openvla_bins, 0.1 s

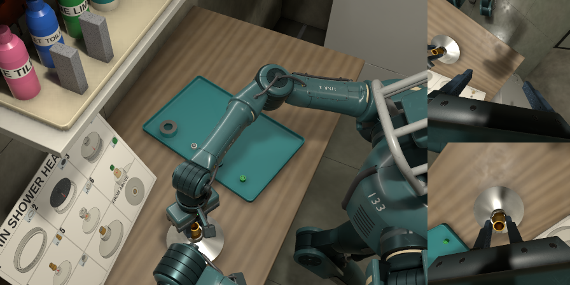R -44 195 1266, 0 58 81, -79 50 -35, 30. L -47 305 963, 1 58 81, -10 81 -58, 110. Base. Camera 1221, -1 -58 -81

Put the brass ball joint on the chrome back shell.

128 128 128 128 128 128 86 128 128 128 128 128 128 255 128 128 128
